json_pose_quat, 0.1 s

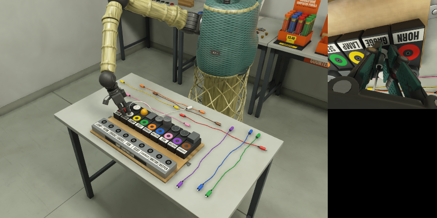R 747 -349 80, -21 24 -95, -72 -70 -2, 14. Base. Camera 1792 375 1034, -72 -34 -60, -41 91 -1
{"arm": {"position": [0.747, -0.349, 0.080], "rotation": [0.071, -0.910, 0.383, 0.143], "gripper": 0.014}, "base": [0.000, 0.000, 0.000]}

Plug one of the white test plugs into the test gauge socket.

{"arm": {"position": [0.747, -0.348, 0.081], "rotation": [0.070, -0.910, 0.383, 0.140], "gripper": 0.030}}
